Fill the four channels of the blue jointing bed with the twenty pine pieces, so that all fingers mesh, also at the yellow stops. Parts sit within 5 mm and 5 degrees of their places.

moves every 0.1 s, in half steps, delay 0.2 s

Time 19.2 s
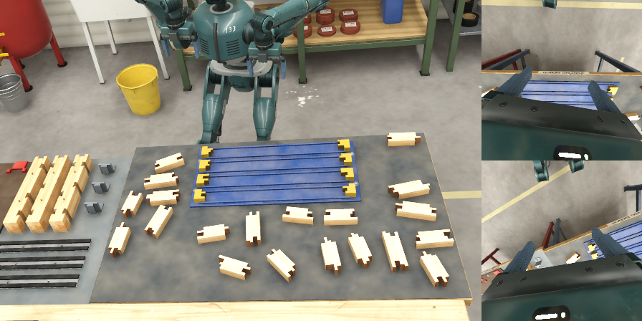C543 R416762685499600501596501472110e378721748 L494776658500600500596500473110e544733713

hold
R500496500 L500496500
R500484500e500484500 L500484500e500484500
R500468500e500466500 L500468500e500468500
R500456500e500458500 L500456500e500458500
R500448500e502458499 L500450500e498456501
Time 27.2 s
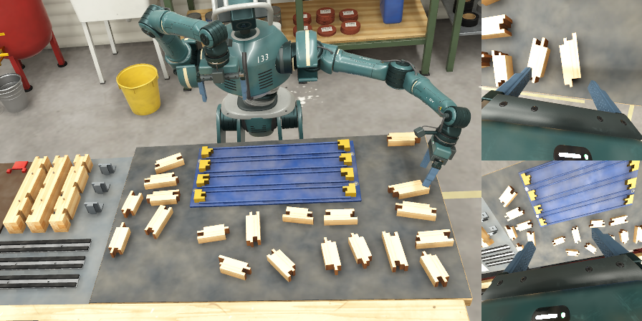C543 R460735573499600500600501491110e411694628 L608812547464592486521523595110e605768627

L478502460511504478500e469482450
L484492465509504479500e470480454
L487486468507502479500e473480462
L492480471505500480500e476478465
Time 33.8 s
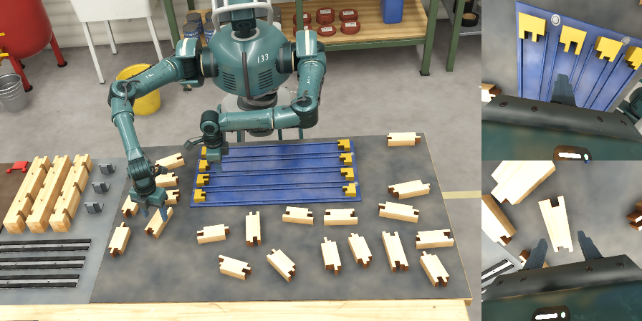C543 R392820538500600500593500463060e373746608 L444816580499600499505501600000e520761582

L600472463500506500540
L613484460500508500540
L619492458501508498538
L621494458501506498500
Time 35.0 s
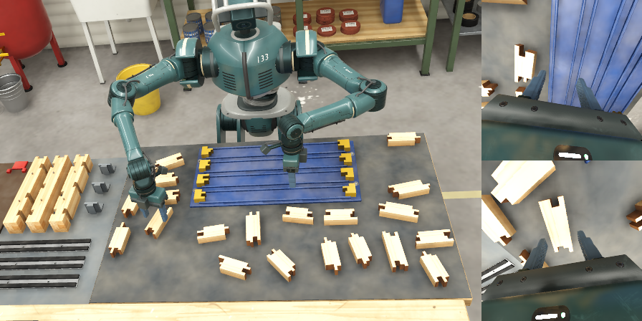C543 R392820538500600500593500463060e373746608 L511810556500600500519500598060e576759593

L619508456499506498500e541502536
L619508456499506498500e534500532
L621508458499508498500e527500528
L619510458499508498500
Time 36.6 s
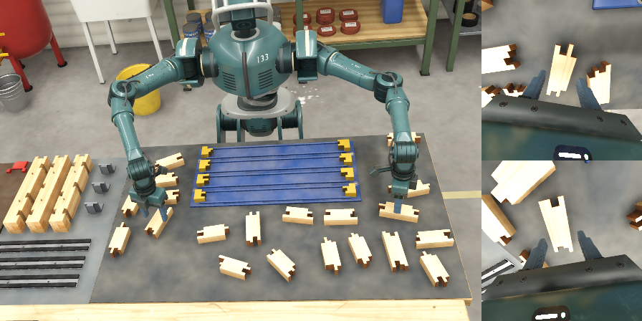C543 R392820538500600500593500463060e373746608 L586820529500600501534499594060e590762604

L496508501
L497518503
L499530502
L501538502
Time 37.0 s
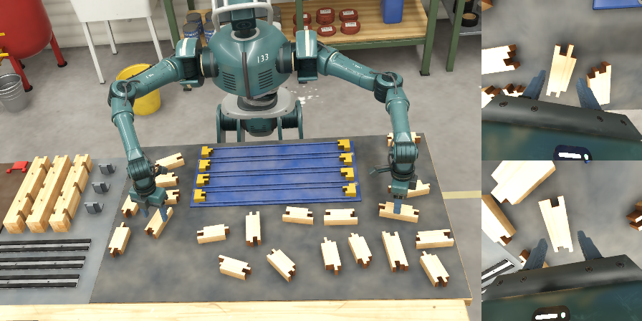C543 R392820538500600500593500463060e373746608 L586820529500600500534499594060e590763604

L501530502
L500516500498500501460
L500506500500500500460
L500502500500500500460
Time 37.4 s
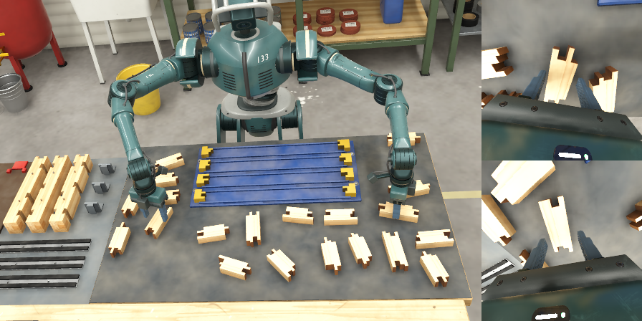C543 R392820538500600500593500463060e373746608 L586827530500600501533499594060e590765604

L500500500500500500460
L500500500500500500460
L500500500500500500490
L500496500500500500490
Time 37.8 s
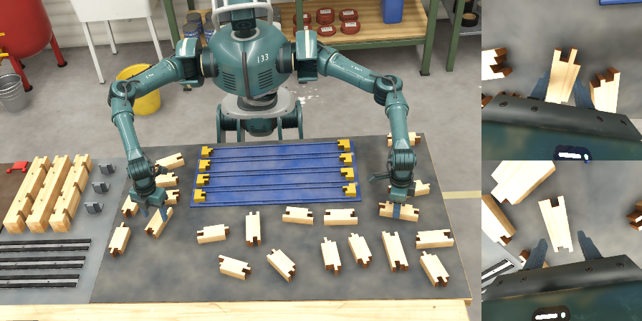C543 R392820538500600500593500463060e373746608 L586828530500600500534500594043e590766604

L500472500500500500490
L494446502
L464442512500498500500
L430452524500496500500
L400466535500494500500
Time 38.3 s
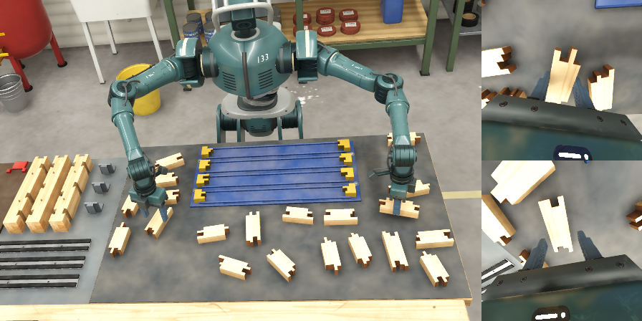C543 R392820538500600500593500463060e373746608 L585822530500600500533500594043e590763605

L383478541500492500500e505486503
L376484545502492501500
L371486545502494501500
L371488545501494502500
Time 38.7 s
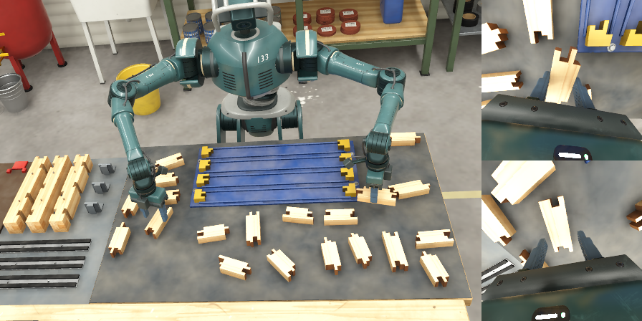C543 R392820538500600500593500463060e373746608 L565814537501600499529500596043e593760607

L371490545501492502500
L372492547501492502500
L372494547501494502500
L373494544500492500500e443494452
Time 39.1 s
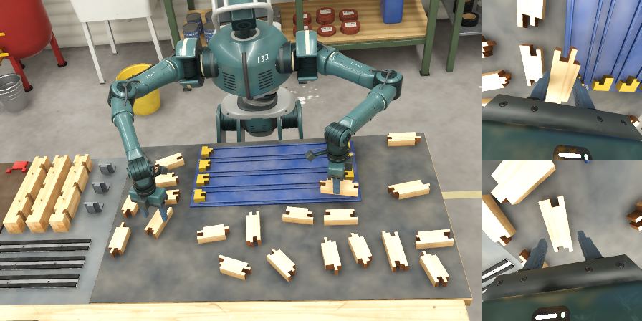C543 R392820538500600500593500463060e373746608 L538811547501600500524500597043e588760602

L373496544502492499500e431492449
L373496544501492502500e422492453
L373496544501492502500
L373496544500494500500
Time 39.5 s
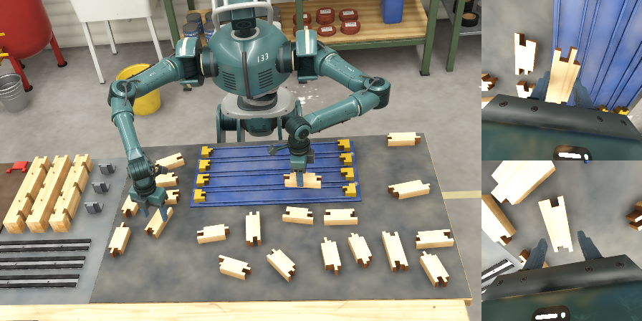C543 R392820538500600500593500463060e373745608 L510810557501600500519500598043e575759592

L373496544501494502500
L374500546501492502500
L376500545500492500500
L373502544500492500500
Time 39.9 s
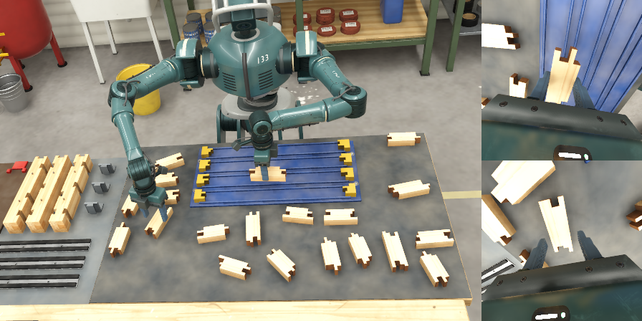C543 R392820538500600500593500463060e373746608 L482810567501600500514500599043e555758583

L377502543501494502500
L398506537501494502500
L426510525
L462522513
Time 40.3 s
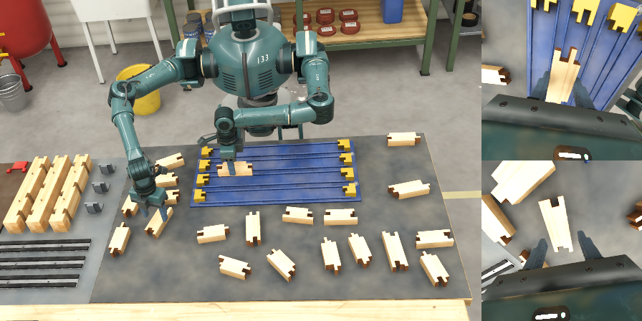C543 R392820538500600500593500463060e373746608 L454810577501600501508499600043e529758581

L488530503
L499526498
L502516499
hold
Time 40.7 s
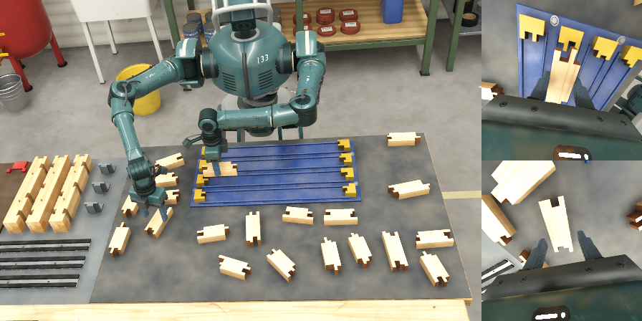C543 R392820538500600500593500463060e373746608 L444814580500600500506500600043e519760582

hold
L500500500
hold
R501502502
R502508506 L496504501
R501516512500502500500 L492512502
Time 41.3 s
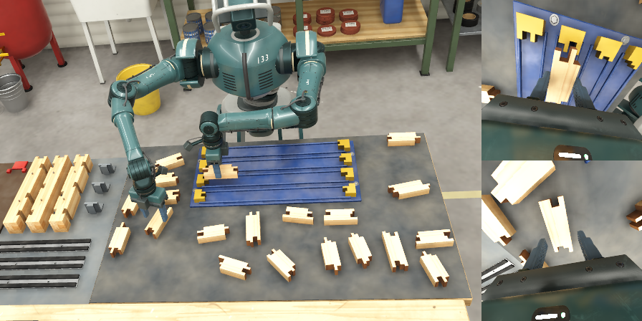C543 R392820538500600500593500463060e373746608 L444817580500600500506500600043e519761582

R501516512 L494522502
R502516508 L496528501
R501526504 L498530501
R501536502 L498528501
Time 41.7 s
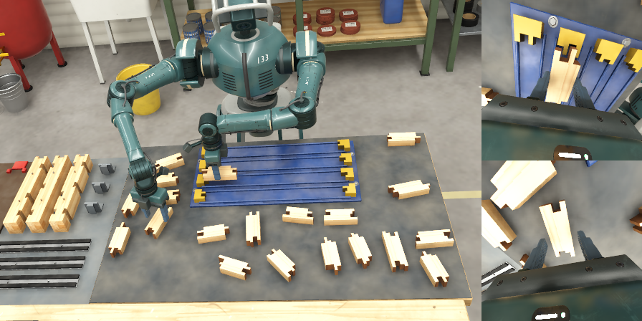C543 R393823540500600500593500463060e372747609 L443819581500600500506500600043e518763582

R500528500 L498520501
R500516500500500500460 L498514501500500500516
R500504500500500500460
R500502500500500500460 L500502500
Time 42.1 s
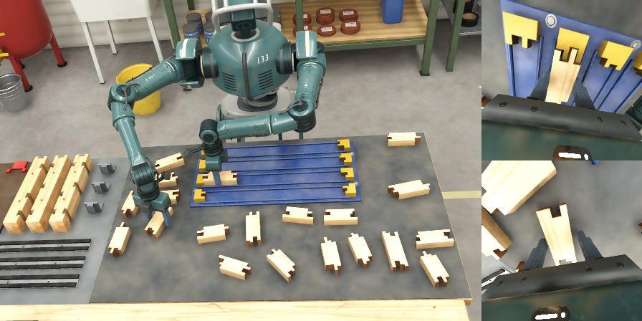C543 R393829540500600500593500463060e372750609 L443825581500600501506499600043e517766582

R500500500500500500460
R500500500500500500490
R500500500500500500490
R500496500500500500490 L500496500
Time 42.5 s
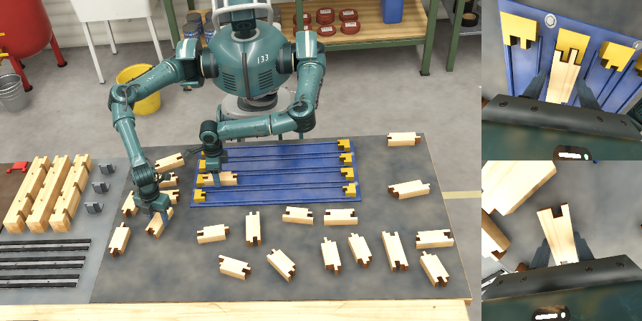C543 R393830540500600500593500463044e372750609 L443826581500600500506500600059e517766583

R500472500 L500474500
R500448500 L506452498500496500500
R500458500 L534450495500478500500
R505482503500502500500 L570460489500458500500
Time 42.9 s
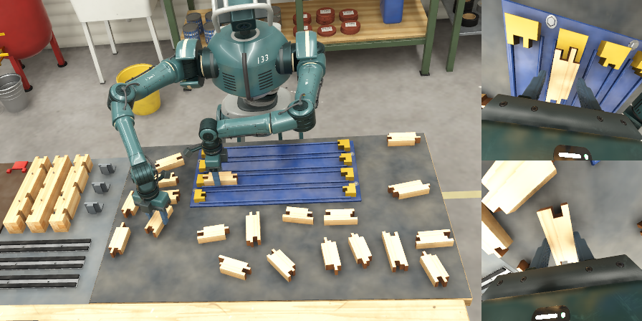C543 R393826540500600500593500463044e371749609 L443822581500600501506499600059e517765582

R532480516500512500500e501474504 L598472481500440500500
R561464533500522500500 L614480478500430500500
R586462548500530500500 L621488480500426500500
R602474559502536499500 L623492480501426498500
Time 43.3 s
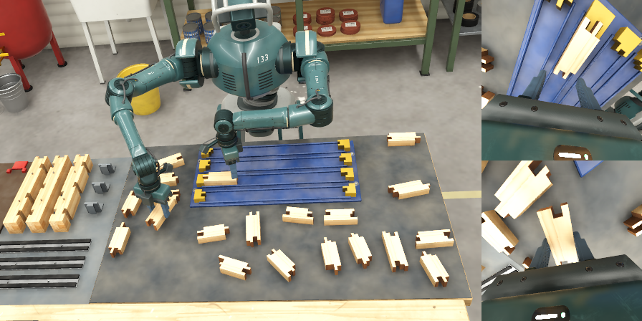C543 R397819543500600500590500457044e371744610 L459814578500600500471500596059e531760581

R609482563502540499500 L623494478501424498500
R612484564501540498500e529464492 L621496478502424499500
R612486564501540498500e538462487 L621498478500426500500
R610490565502540499500e547466483 L621498478499426498500
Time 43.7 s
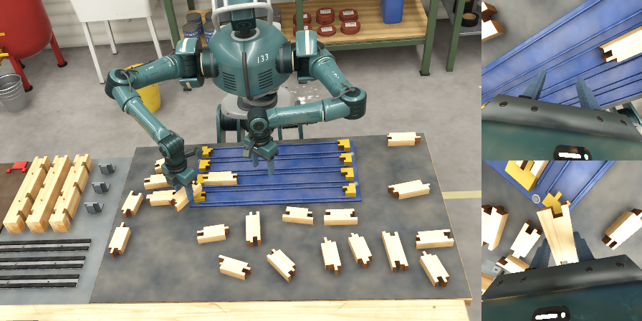C543 R419814555499600500575500434044e373736611 L486812573500600500423500564059e557759584

R609492563500540500500e555468480 L621500478501426498500
R611492562499540498500e563468480 L623500478502426499500
R612492564501542498500e573468479 L625502477500424500500
R612494566502542499500 L623502478500424500500
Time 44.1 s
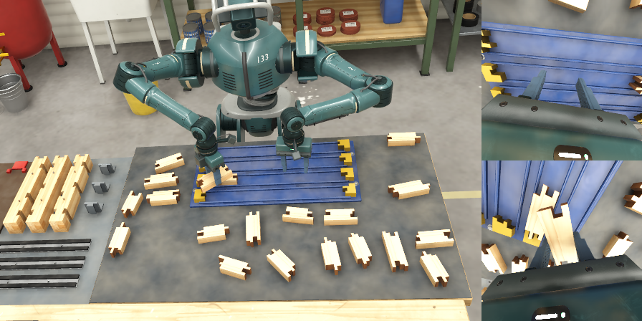C543 R443812569499600500552500415044e383728607 L513812568500600500401500513059e580759595

R610498565502542499500 L620504476499426498500
R610498565499540498500 L622504476499426498500
R611498562499540498500 L621504478500426500500
R607500561500540500500e607480503 L623504478500426500500
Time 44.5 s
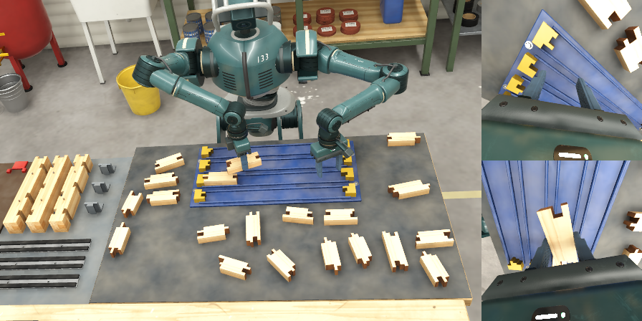C543 R468811583499600500523501403044e401722603 L540813563500600500410500456059e595759611

R589506552502534499500e591486507 L621508478501426498500
R565510540501524498500 L621508478501426498500
R535520519501514498500 L623510478500426500500
R510530506 L620512476498426501500
